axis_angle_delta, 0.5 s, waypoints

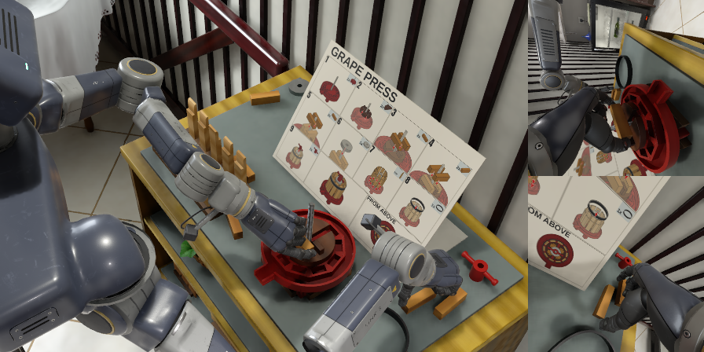R 606 -342 62, 0 0 -100, 100 -6 0, 58, tips 15 -3 124, 16 97 125, 6 44 74, -10 41 66, -21 39 60. L 457 -141 115, 71 0 -71, 0 100 0, 46, tips 15 -6 124, 15 -89 126, 6 -45 63, -10 -42 56, -22 -42 51. Base. Camera -27 -725 1143, 38 55 -75, 82 -57 0

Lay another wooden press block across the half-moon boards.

right position: 0.0 0.1 0.1; rotation: 0.52 0.71 -0.49 0.3; gripper: 5.8; thumb: 0.0 0.0 0.0; index: 0.0 0.0 0.1; middle: 0.0 0.0 -0.1; ring: 0.0 0.0 0.0; little: 0.0 0.0 0.0
left position: 0.7 0.1 -1.5; rotation: 0.22 -0.77 -0.60 0.8; gripper: 3.0; thumb: 0.0 -1.3 0.0; index: 0.1 1.3 0.0; middle: 0.0 0.0 0.0; ring: 0.0 0.0 0.0; little: 0.0 0.0 0.0
base: 0.0 0.0 0.0
